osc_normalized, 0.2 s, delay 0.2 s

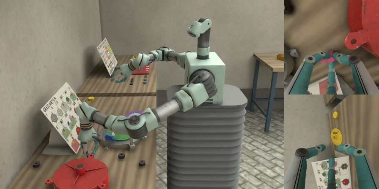R 557 -354 235, 79 -21 -58, -35 61 -71, 38, tips 0 -27 147, 23 14 146, -23 13 146. L 610 253 34, 0 0 -100, 10 100 0, 10, tips 0 12 146, 12 -6 146, -13 -7 146. Base. Camera 255 1487 844, 6 -93 -37, -100 -5 -3

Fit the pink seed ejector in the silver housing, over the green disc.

[0.000, 0.000, 0.000, 0.000, 0.000, 0.000, 0.47, 0.000, 0.000, 0.000, 0.000, 0.000, 0.000, 0.000, 0.000, 0.000, 0.000, -0.001, 0.078, 0.001, 0.002, -0.028, 1.00, 0.000, 0.000, 0.000, 0.000, 0.000, 0.000, 0.000, 0.000, 0.000, 0.000, 0.000, 0.000]
